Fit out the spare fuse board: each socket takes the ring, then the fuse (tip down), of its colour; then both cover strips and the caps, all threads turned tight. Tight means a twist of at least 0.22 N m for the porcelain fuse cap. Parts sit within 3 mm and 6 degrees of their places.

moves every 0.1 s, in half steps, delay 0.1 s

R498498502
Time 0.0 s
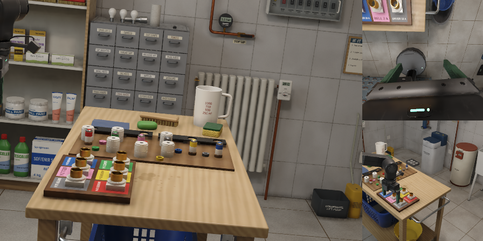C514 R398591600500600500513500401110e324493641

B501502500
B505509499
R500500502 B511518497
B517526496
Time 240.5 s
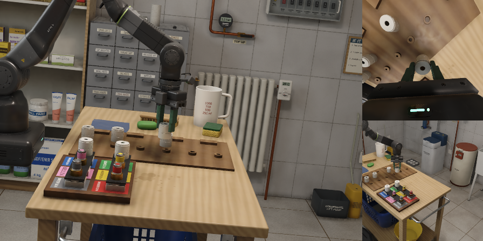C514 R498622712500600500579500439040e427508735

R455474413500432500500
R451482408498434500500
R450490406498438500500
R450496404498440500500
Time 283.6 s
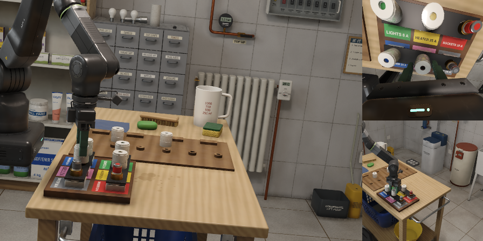C514 R443629653500600500538500407050e407503705

R500498502500398500500
R498500502500408500500
R498500502500424500480
R498498502500458500500
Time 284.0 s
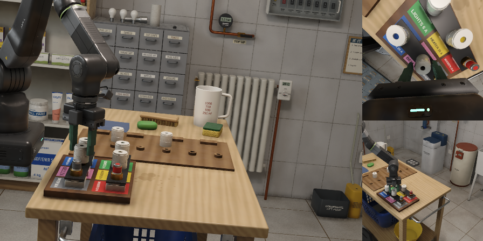C514 R443629653500600500589500454050e407503705

R500498502
hold
hold
hold
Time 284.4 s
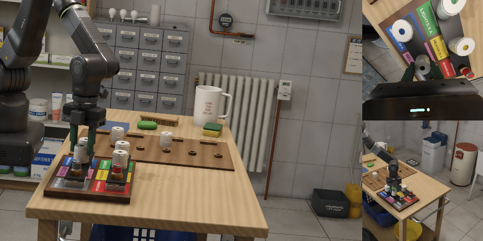C514 R443629653500600500594500465040e407503705

R498498502500502500500
hold
hold
R498498502500530500500
R498498504500562500500
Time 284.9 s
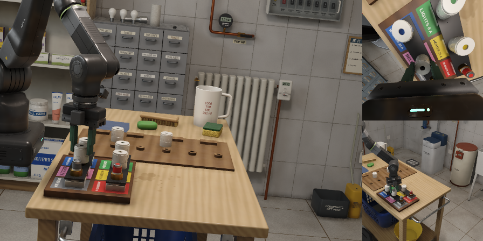C514 R443629653500600500593500464040e407503705

R498498504500584500500
R498498502500596500500
R498498502500604500500
R498498502500604500500
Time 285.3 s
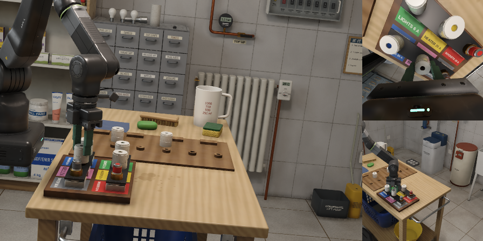C514 R443629653500600500559500419040e407503705

R498498502500604500500
R498498502500604500500
R498498502500604500500
R498498502500604500500
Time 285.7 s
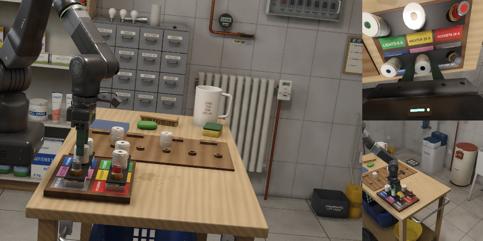C514 R443629653500600500487500401040e407503705

R498498502500606500500
R498498502500606500500
R498498502500604500500
R498498502500604500500
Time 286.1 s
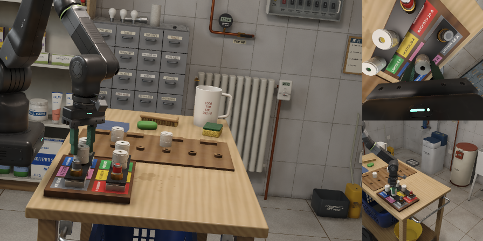C514 R443629653500600500421500439040e407503705

R498498502500604500500
R498498502500604500500
R498498502500604500500
R498498502500604500500
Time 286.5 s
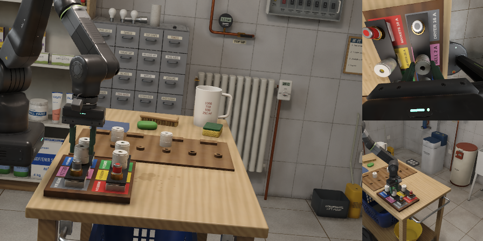C514 R443629653500600500401500510040e407503705

R498498502500604500500
R498498502500604500500
R498498502500604500500
R498498502500606500500
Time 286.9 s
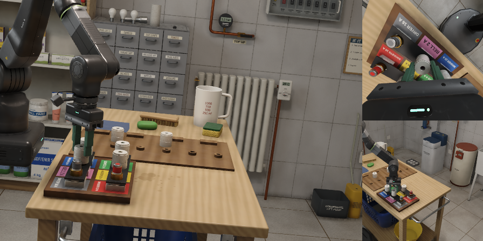C514 R443630653500600500435500576040e407503705

R498498502500606500500
R498498502500602500500
R498498502500590500500
R498498502500576500510
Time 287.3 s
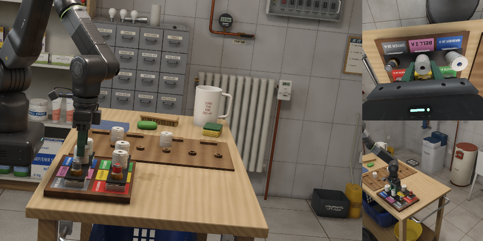C514 R443630653500600500507500600040e407503705

R498498502500548500500
R498498502500514500500
R498498502500474500500
R498498504500442498500
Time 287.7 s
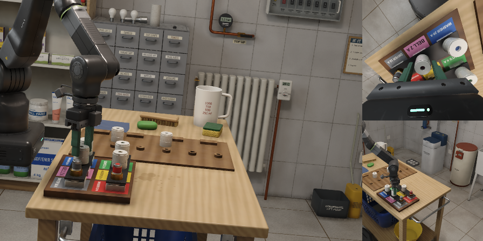C514 R443630653500600500541500591050e407503705

R498498504500416498500
R498498502500402500500
R500498502500396500500
R500500502500396500500
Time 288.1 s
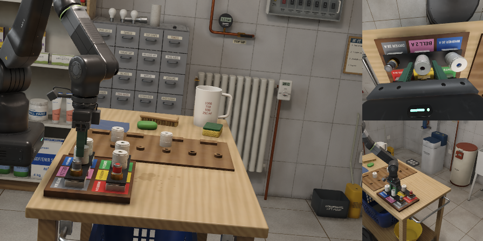C514 R443630653500600500487500599050e407503705

R500500502498396500500
R500498502498396500500
R498498504500396500500
R498498502500394500500
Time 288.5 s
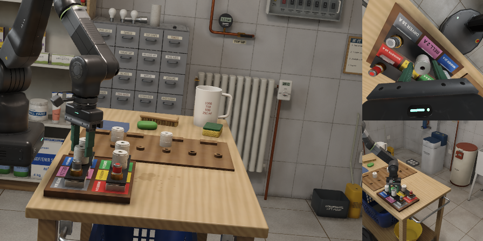C514 R443630653500600500422500562050e407503705

R498498502500394500500
R500498502500396500500
R500498502500396500500
R500500502500396500500
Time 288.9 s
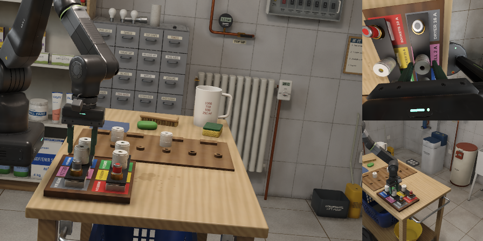C514 R443630653500600500401500489050e407503705

R498500502500396500500
R498498502500394500500
R498498502500394500500
R500498502500396500500
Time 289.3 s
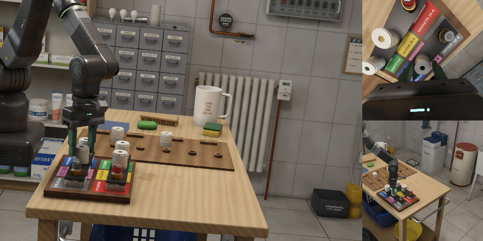C514 R443630653500600500436500423050e407503705

R500498502500396500500
R500498502498396500500
R498498504498396500500
R498498504500394500500
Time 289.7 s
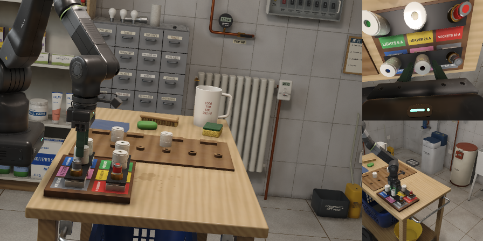C514 R443630653500600500508500400050e407503705

R498498502500394500500
R500500500500398500500
R500500502500408500500
R498498502500426500480
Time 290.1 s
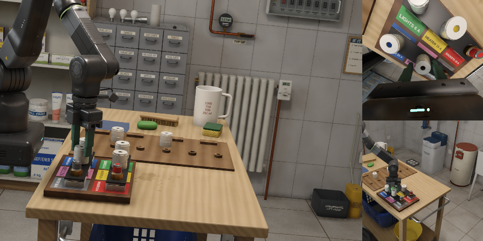C514 R443630653500600500575500434050e407503705

R498498502500458500500
R498498502500488498500
hold
hold
